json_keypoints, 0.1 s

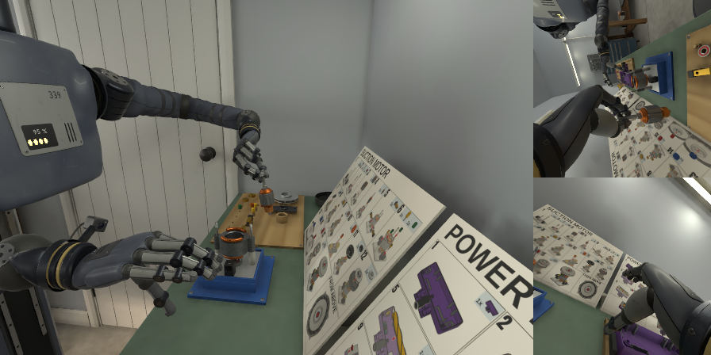R 414 -124 126, 76 11 -64, 65 -3 76, 96, tips 15 -12 123, 21 106 124, 4 106 125, -13 107 122, -28 104 102. L 467 234 190, 68 -47 -56, 57 82 0, 0, tips 15 -39 124, 25 -55 126, 6 -53 125, -10 -41 57, -22 -41 51. Base. Camera 561 -421 372, -12 95 -28, 99 12 -1
{"right": {"points": [322.8, -137.2, 203.0, 376.3, -122.2, 81.8, 451.5, -125.8, 170.1], "thumb": [15.0, -12.1, 123.1], "index": [21.1, 105.7, 124.2], "middle": [4.0, 106.4, 125.3], "ring": [-12.5, 106.7, 121.6], "little": [-28.2, 104.4, 102.2]}, "left": {"points": [385.7, 290.5, 257.1, 472.7, 241.8, 189.6, 461.2, 225.4, 189.6], "thumb": [15.3, -38.7, 124.2], "index": [24.9, -54.7, 126.4], "middle": [6.3, -52.5, 124.7], "ring": [-10.2, -41.4, 56.8], "little": [-21.7, -41.3, 51.2]}, "base": [0.0, 0.0, 0.000]}

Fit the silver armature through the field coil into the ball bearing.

{"right": {"points": [322.6, -137.5, 203.0, 376.0, -122.5, 81.8, 451.2, -126.1, 170.1], "thumb": [14.9, -12.0, 123.1], "index": [21.1, 105.6, 124.3], "middle": [3.9, 106.3, 125.3], "ring": [-12.6, 106.7, 121.6], "little": [-28.2, 104.3, 102.2]}, "left": {"points": [372.3, 245.9, 272.3, 457.5, 193.0, 205.6, 445.3, 177.2, 205.6], "thumb": [16.5, -53.3, 119.1], "index": [21.6, -43.4, 122.1], "middle": [5.9, -47.8, 122.3], "ring": [-10.4, -41.6, 56.7], "little": [-21.4, -41.3, 51.0]}, "base": [-0.1, 0.0, 0.000]}
